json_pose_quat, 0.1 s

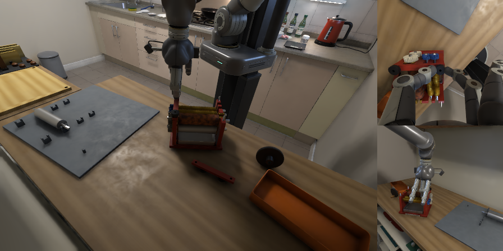R 453 195 162, 0 0 -100, -61 -79 0, 17, tips 0 -21 175, 30 121 160, 0 19 178, -30 126 155. Base. Camera 746 682 480, -45 -62 -65, -84 54 7
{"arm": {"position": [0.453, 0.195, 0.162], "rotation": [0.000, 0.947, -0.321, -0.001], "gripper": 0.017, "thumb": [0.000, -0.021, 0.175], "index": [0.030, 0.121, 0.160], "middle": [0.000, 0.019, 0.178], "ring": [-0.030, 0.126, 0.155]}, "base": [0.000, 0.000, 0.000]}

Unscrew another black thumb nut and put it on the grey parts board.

{"arm": {"position": [0.452, 0.194, 0.163], "rotation": [0.001, 0.994, -0.113, -0.001], "gripper": 0.002, "thumb": [0.000, 0.006, 0.162], "index": [0.030, 0.126, 0.155], "middle": [0.000, -0.022, 0.154], "ring": [-0.030, 0.127, 0.155]}}
